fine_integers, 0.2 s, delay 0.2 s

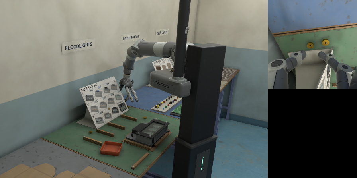R 745 -65 77, -6 20 -98, -97 -23 1, 32, tips 0 -29 176, 30 124 157, 0 27 178, -30 125 157. Base. Camera -965 1114 830, 76 -57 -31, -59 -81 4
74513,-6490,7726,-23659,18643,2552,3226,0,-2900,17588,3034,12411,15720,0,2656,17809,-3034,12499,15675,0,0,0

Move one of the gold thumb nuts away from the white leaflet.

75209,-6235,7655,-23590,18601,2450,3250,0,-2889,17596,3034,12444,15690,0,2695,17819,-3034,12410,15672,9,0,1
